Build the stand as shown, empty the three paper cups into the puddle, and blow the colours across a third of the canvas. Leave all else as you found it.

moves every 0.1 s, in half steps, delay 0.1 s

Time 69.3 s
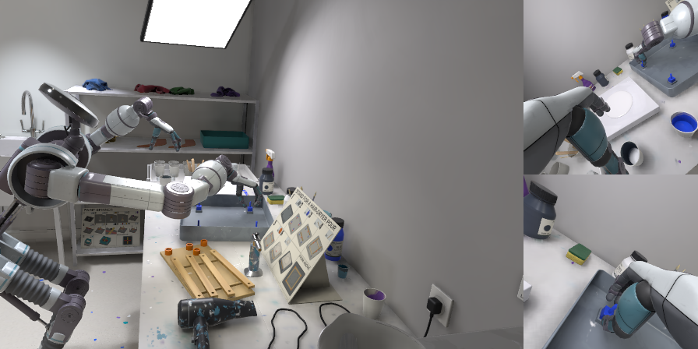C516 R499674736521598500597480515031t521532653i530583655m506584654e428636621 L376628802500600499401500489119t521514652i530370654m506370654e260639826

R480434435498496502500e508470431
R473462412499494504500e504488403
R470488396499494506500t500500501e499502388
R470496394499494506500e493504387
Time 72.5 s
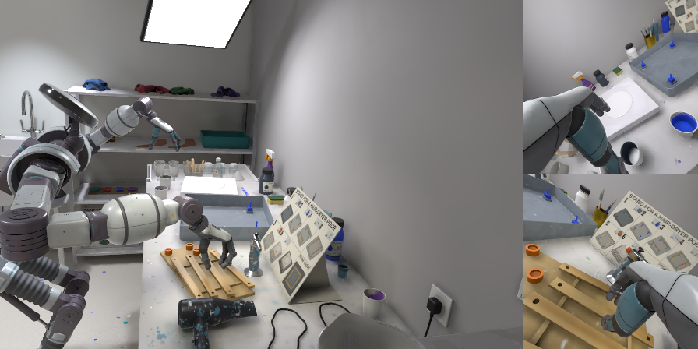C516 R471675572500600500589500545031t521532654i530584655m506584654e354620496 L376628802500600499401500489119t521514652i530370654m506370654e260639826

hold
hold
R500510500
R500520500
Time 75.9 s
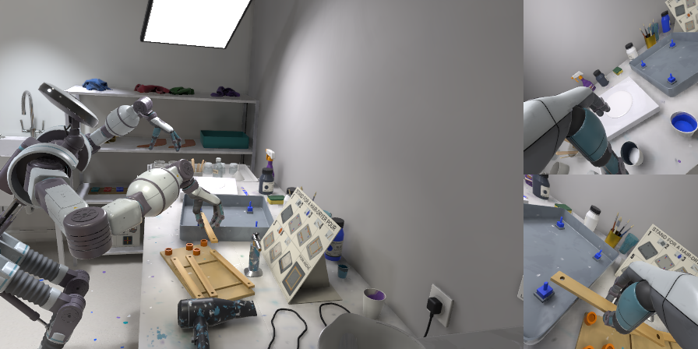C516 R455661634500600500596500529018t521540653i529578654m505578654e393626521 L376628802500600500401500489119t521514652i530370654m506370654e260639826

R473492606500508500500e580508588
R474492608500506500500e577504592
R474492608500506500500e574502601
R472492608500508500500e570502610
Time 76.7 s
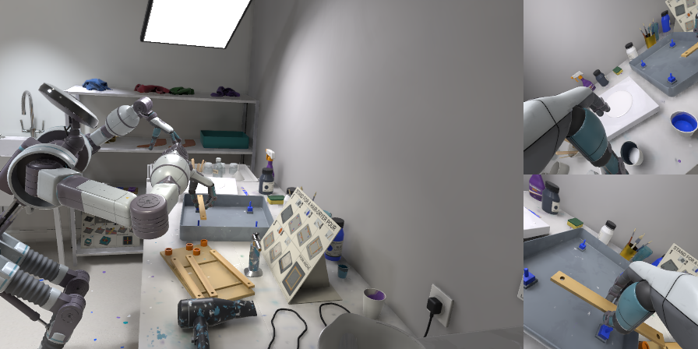C516 R444658677500600500598500518018t521540653i529578654m505578654e420627560 L376628802500600500401500489119t521514652i530370654m506370654e260639826

R476506589500506500500e531500600
R485524554
R494530522502502500500
R499516504
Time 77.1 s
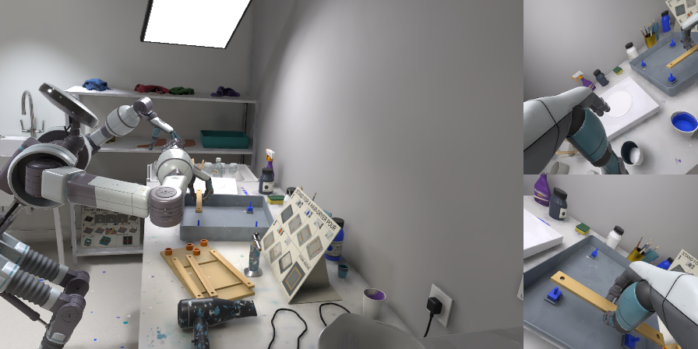C516 R439659696500600499599500513018t521540653i529578654m505578654e427627580 L376628802500600499401500489119t521514652i530370654m506370654e260639826

hold
hold
hold
R502524500
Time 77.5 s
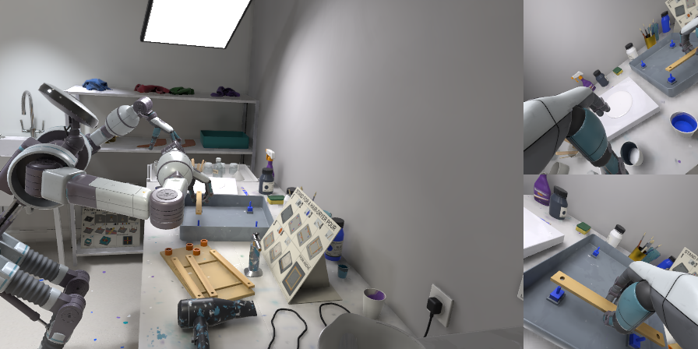C516 R439661697500600500599500513018t521540653i529578654m505578654e427628581 L376628802500600499401500489119t521514652i530370654m506370654e260639826

R502546500502502498500
R502542500
R502522500
R500512500
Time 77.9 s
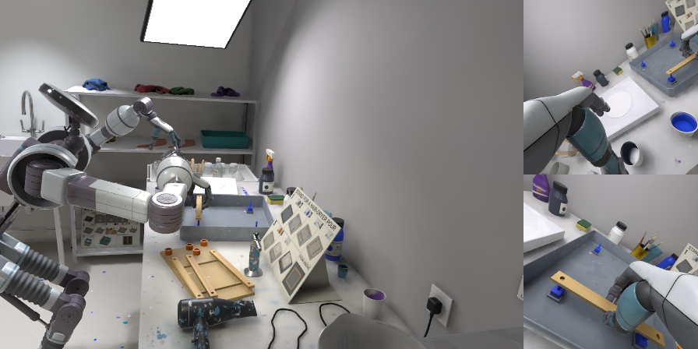C516 R440668697501600501599499512018t521540653i529578654m505578654e426633580 L376628802500600499401500489119t521514652i530370654m506370654e260639826

R498512500e500500498
R500510500
hold
hold
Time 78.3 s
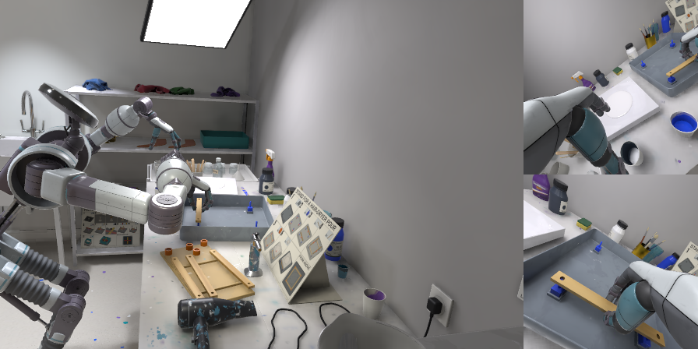C516 R440671697501600501599498512018t521540653i529577654m505578654e426633580 L376628802500600499401500489119t521514652i530370654m506370654e260639826

hold
R500506500
R500514498
R500528498
R502536500500500498500
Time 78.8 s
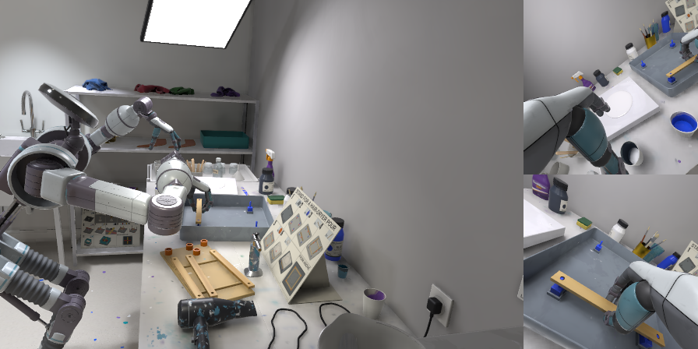C516 R440673697501600501599498512018t521540653i529578654m505578654e426635579 L376628802500600499401500489119t521514652i530370654m506370654e260639826

R502530500
R500520500
R500518500
R500522500
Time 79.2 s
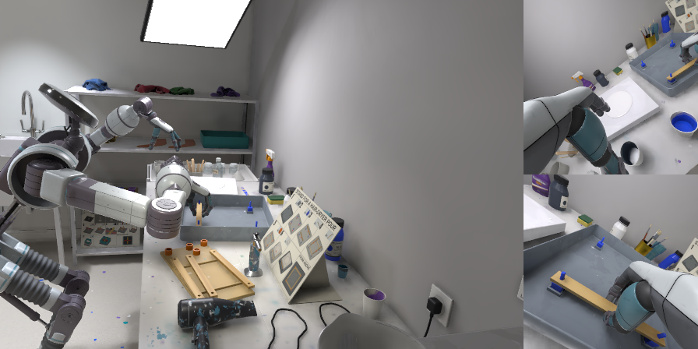C516 R440677697503600501599497512018t521540653i529577654m505578654e425638579 L376628802500600499401500489119t521514652i530370654m506370654e260639826

hold
hold
R502502502500500500500
hold
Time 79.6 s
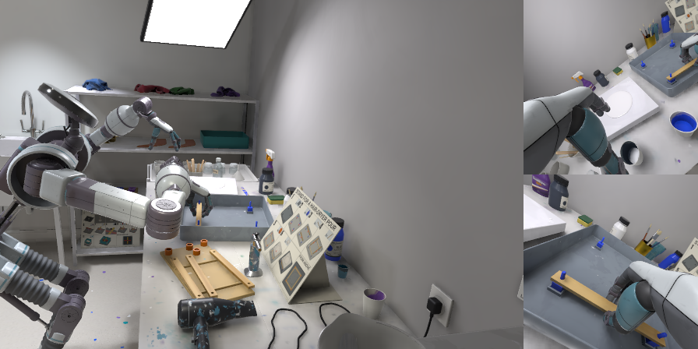C516 R440677697503600501599497512018t521540653i529577654m505578654e425638579 L376628802500600499401500489119t521514652i530370654m506370654e260639826

hold
hold
R500500500
hold
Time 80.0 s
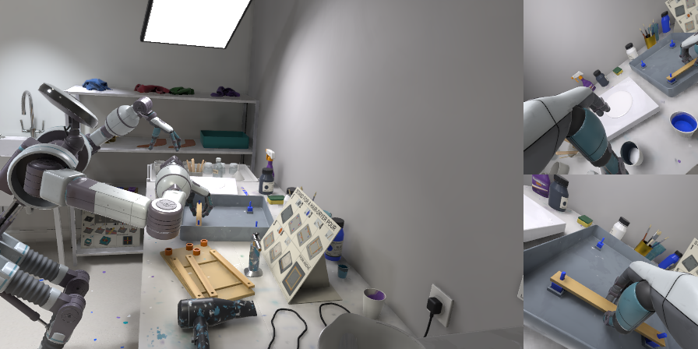C516 R440677697503600501599497512018t520540653i529577654m505578654e425638579 L376628802500600499401500489119t521514652i530370654m506370654e260639826

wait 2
Rt505534487i500478492m501490496
Rt502517495i500489497m501495498
Rt500499500i499500500m500499500
Ri499500500m499500500
Ri500501500m499501500
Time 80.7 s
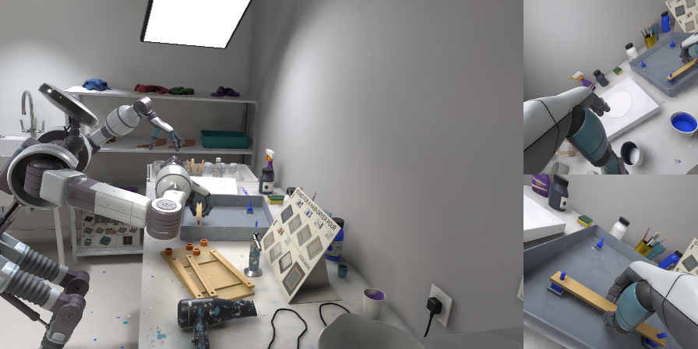C516 R440677697503600501599497512019t521539653i530578655m506579654e425638579 L376628802500600499401500489119t521514652i530370654m506370654e260639826

Rt500500499
Ri500502500m500502500
Rt500495500i500505500m500506500
Rt501494500i500506499m501506500
Ri500504500m501503500
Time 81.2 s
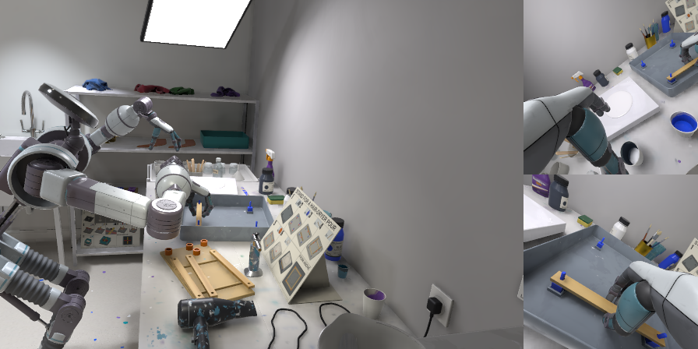C516 R440677697503600501599497512025t520536653i529581655m505581654e425638579 L376628802500600499401500489119t521514652i530370654m506370654e260639826

Rt501498500i500501500m501500500
R500492500500500502500i500499500
R500478498t500501500m500499500
R505452487
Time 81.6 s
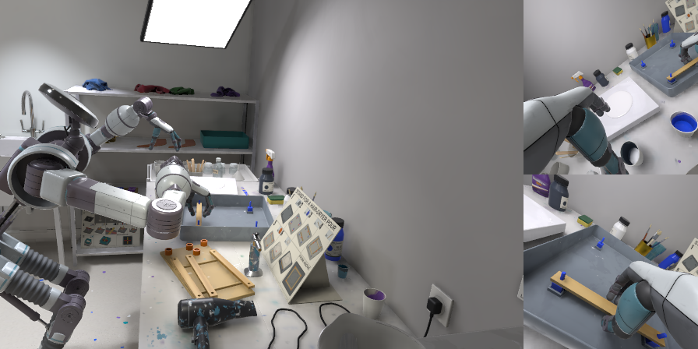C516 R440676697502600501599498512033t521531653i529584654m506584654e425637579 L376628802500600499401500489119t521514652i530370654m506370654e260639826

R512426469498500500500e499458476
R519430445498494500500e490458441
R528456421500488500500e473474410
R535484403500486502500e459490390
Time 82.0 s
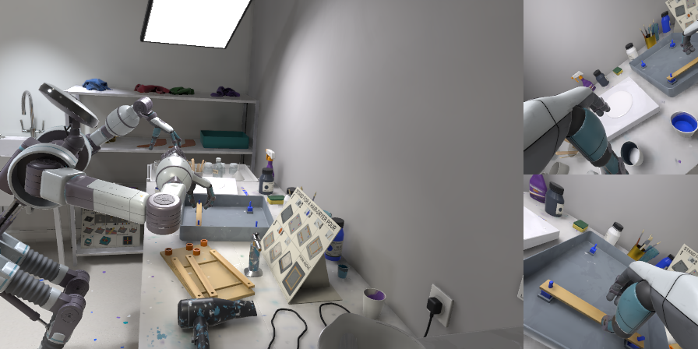C516 R442664691502600501599498514032t521532653i529584654m506584654e425631573 L376628802500600499401500489119t521514652i530370654m506370654e260639826

R540494398500486502500e450494388
R538500398500488500500e444498389
R536500398500488500500e441496396
R536500398500488500500e436494399
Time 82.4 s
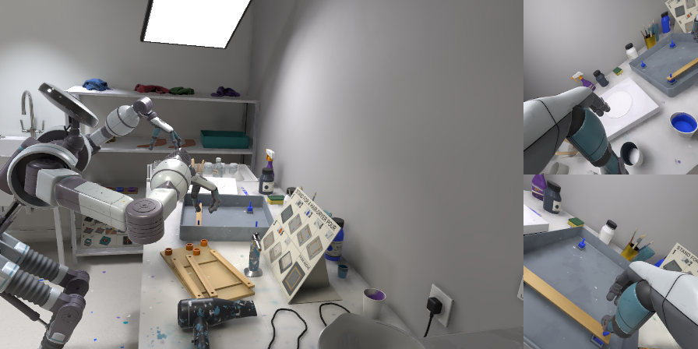C516 R451662667502600501597498525032t521532653i529584654m506584654e411629544 L376628802500600499401500489119t521514652i530370654m506370654e260639826

R538500398500488500500e434494410
R538500400500488500500e431492414
R538502400498490502500e435492426
R538498400500490500500e435488432
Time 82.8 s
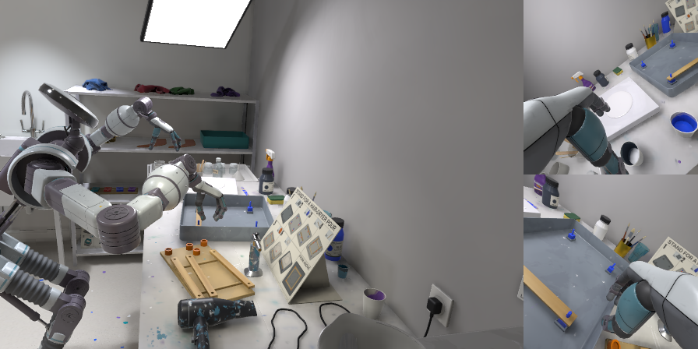C516 R458662647501600500595499533032t521532653i529584654m506584654e400628529 L376628802500600499401500489119t521514652i530370654m506370654e260639826

R538502400500488500500e434490436
R538500398500488500500e435490442
R538500398500488500500e438490450
R538500398500488500500e444490457
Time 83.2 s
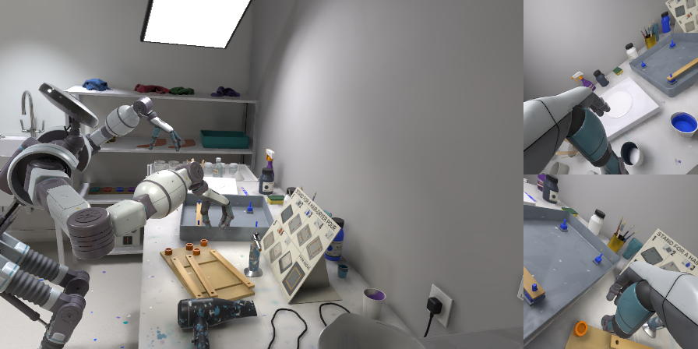C516 R467662623501600500591499542031t521532653i529584654m506584654e383625512 L376628802500600499401500489119t521514652i530370654m506370654e260639826

R538498400500490500500e449488464
R536500400498490500500
R536500400498488500500
R534520407500488500500
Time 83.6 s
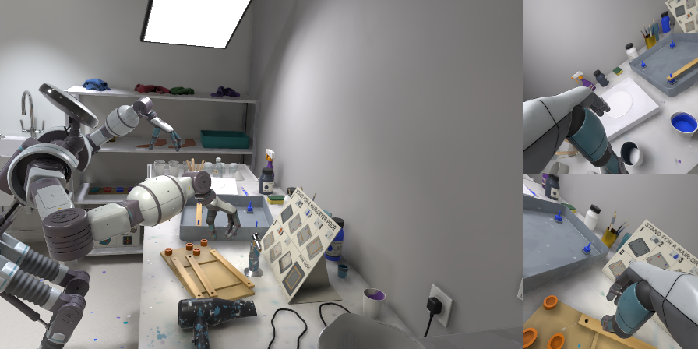C516 R474661604501600500588499548031t521532653i529584654m506584654e375623507 L376628802500600499401500489119t521514652i530370654m506370654e260639826

R532542420500490500500
R521558445
R511560473
R503544493
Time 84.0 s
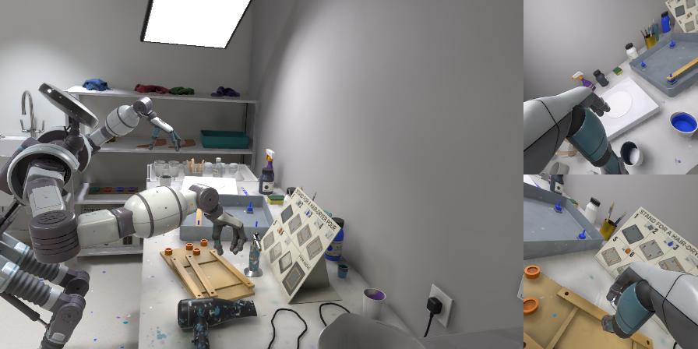C516 R480669587500600500584500555031t521532653i529584654m506584654e369624503 L376628802500600499401500489119t521514652i530370654m506370654e260639826

R500520500
hold
hold
R498510502500498500500
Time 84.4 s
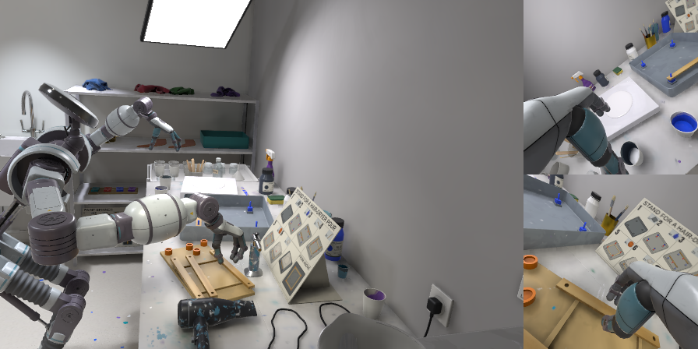C516 R481675586501600499584500554031t521532653i529584654m506584654e368625503 L376628802500600499401500489119t521514652i530370654m506370654e260639826

R499520504
R500528502
R500528500
R500518500
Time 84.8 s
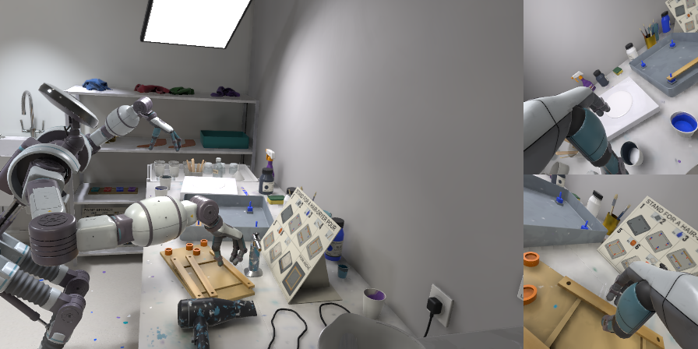C516 R480679586500600499583500555031t521532653i529584654m506584654e369626503 L376628802500600499401500489119t521514652i530370654m506370654e260639826

hold
hold
Rm500499500
Rt500503500i500496500m500495500
hold
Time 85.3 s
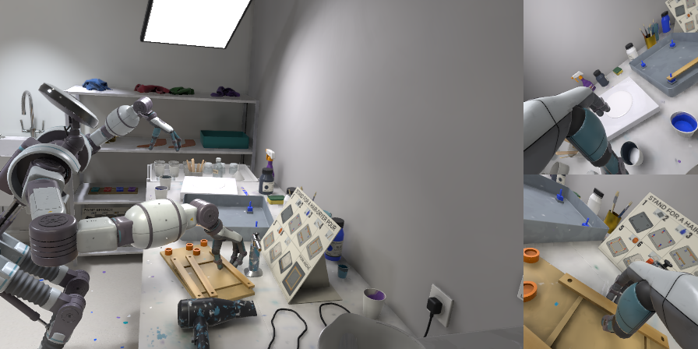C516 R480680586500600499583500555030t521532653i529583654m506583654e369626503 L376628802500600499401500489119t521514652i530370654m506370654e260639826

Rt500503500m500495500
Rt500503500i500496500m500495500
Rm500495500
Rt500498500i500496500m500499500
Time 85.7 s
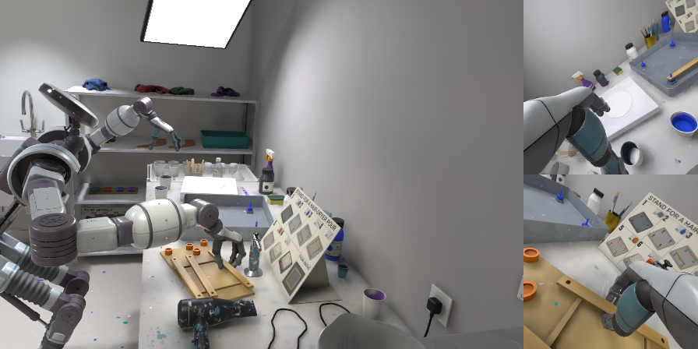C516 R480680586501600499583500555023t521535653i529579654m506578655e369626503 L376628802500600499401500489119t521514652i530370654m506370654e260639826

Ri500496500m500501499
Ri500496500
Rt501508499i500497499m500497499
Rt502523494i500490496m500492498
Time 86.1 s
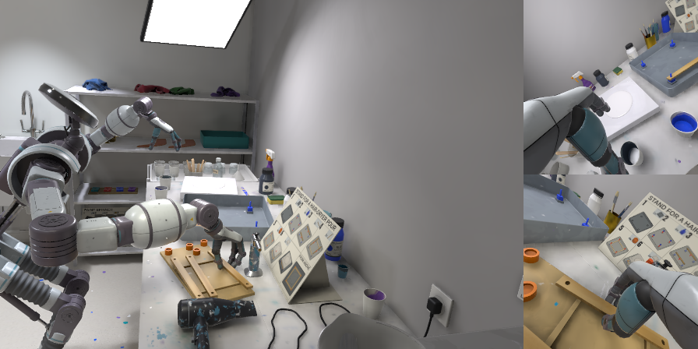C516 R480680586501600499583500555023t521533653i529575655m506578654e369626503 L376628802500600499401500489119t521514652i530370654m506370654e260639826

Rt504535488i500482492m501488496
R500496500t504535486i500479491m501488495
R500476500i500478491m501487495
R497456505t503534487
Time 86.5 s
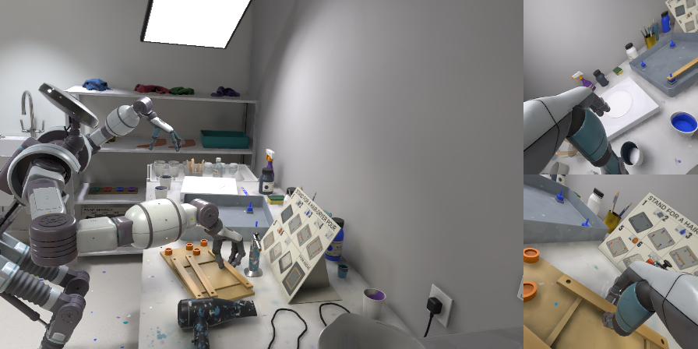C516 R480680586500600499583500555018t522538652i530575654m506576654e369626503 L376628802500600499401500489119t521514652i530370654m506370654e260639826

R479448529500504500500e502484500
R460454555500508500500
R448466574500508500500
R444482585500508500500
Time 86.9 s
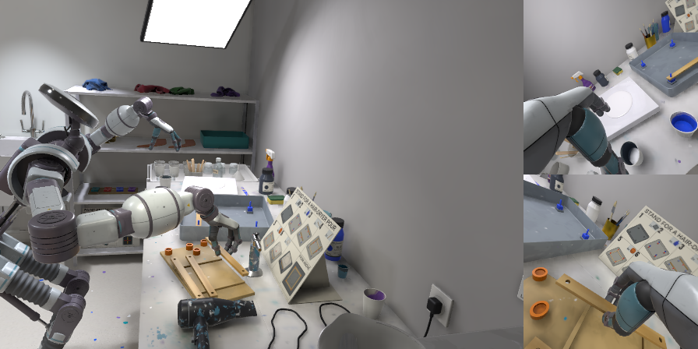C516 R473669597501600500586499551018t522538652i531575654m506576654e369623503 L376628802500600499401500489119t521514652i530370654m506370654e260639826

R451490590500510502500
R465490595500510502500
R482488600500510500500
R501488602500510500500e577510557
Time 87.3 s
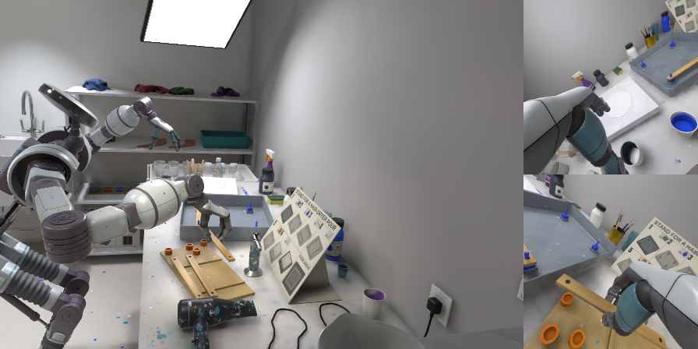C516 R466667617501600500589500545018t522538652i531575654m506576654e379626510 L376628802500600500401500489119t521514652i530370654m506370654e260639826

R519488602500510500500
R533488597500510500500
R539492596500510500500
R542490595500510500500e579506586
